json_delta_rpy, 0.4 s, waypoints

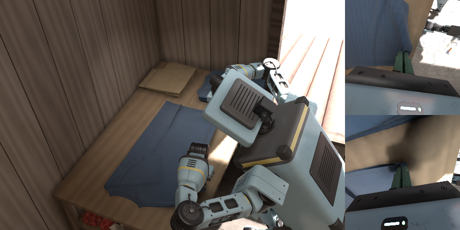R 475 -290 34, 1 0 -100, -100 -1 -1, 3. L 364 211 76, 0 1 -100, -100 -1 0, 3. Base. Camera -65 1122 1402, 37 -64 -67, -89 -44 -8

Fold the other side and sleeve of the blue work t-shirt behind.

{"right": {"position": {"x": 12.1, "y": -0.7, "z": 16.8}, "rotation": {"roll": -0.3, "pitch": 0.3, "yaw": -0.2}, "grip": 0.00}, "left": {"position": {"x": 34.2, "y": 0.3, "z": 45.8}, "rotation": {"roll": 0.1, "pitch": 0.0, "yaw": -0.1}, "grip": 0.02}, "base": {"forward": 0.4, "left": 0.0, "turn_left": 0.0}}
